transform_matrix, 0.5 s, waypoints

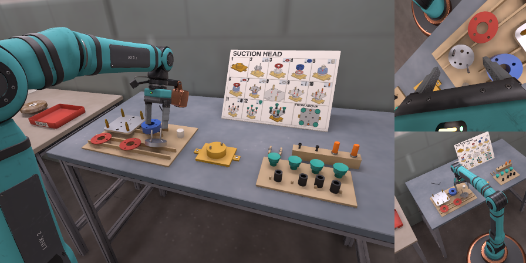R 567 131 919, -38 -9 -92, 19 97 -18, 102. Camera 60 -453 1315, 68 53 -51, 58 -81 -8
matrix: -0.905 0.193 -0.380 0.567 0.245 0.965 -0.091 0.131 0.349 -0.175 -0.921 0.919; gripper: 0.102

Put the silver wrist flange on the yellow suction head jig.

matrix: -0.905 0.195 -0.378 0.567 0.244 0.966 -0.086 0.132 0.348 -0.170 -0.922 0.907
